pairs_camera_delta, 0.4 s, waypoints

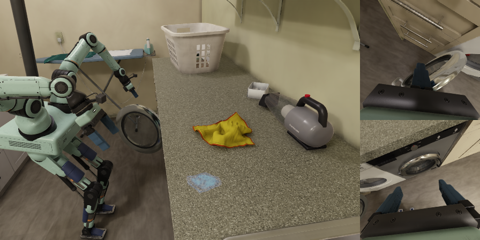R -247 63 803, 54 76 37, -6 47 -88, 94. L -346 -191 1798, 43 69 59, 45 40 -80, 0. Camera 1365, -4 -88 -47

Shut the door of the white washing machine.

R: position x=+0 y=+0 z=+0 grip=-1 | L: position x=-4 y=-5 z=+13 rotation rx=-0.3 ry=-0.9 rz=+0.2
